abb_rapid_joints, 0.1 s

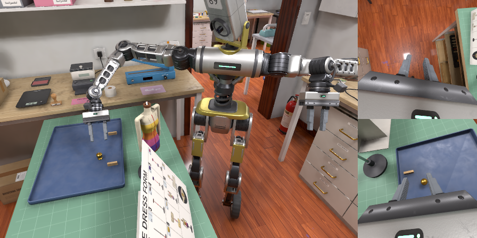R joints 59 98 -86 90 -40 35 -68, 414 -516 115, 62 31 -72, 45 -89 1, 47. L joints 126 88 -105 137 81 -88 -122, 369 332 284, 49 8 -87, 17 -99 0, 31. Torso joints 467. Base. Camera 1099 15 751, -81 -19 -56, -23 97 0
T_ROB_R: MoveAbsJ [59.4,97.8,-86.0,89.6,-40.1,34.6,-67.7], vmax, fine, tool0;
T_ROB_R: g_MoveTo 47.0;
T_ROB_L: MoveAbsJ [125.8,88.1,-104.6,137.2,81.2,-87.9,-122.0], vmax, fine, tool0;
T_ROB_L: g_MoveTo 31.1;
Set_torso [466.5];
Set_base [0.0,0.0,0.0];

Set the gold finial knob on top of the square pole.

T_ROB_R: MoveAbsJ [59.4,96.2,-90.0,85.9,-32.2,32.3,-75.2], vmax, fine, tool0;
T_ROB_L: MoveAbsJ [125.8,88.1,-104.6,137.2,81.2,-87.9,-122.1], vmax, fine, tool0;
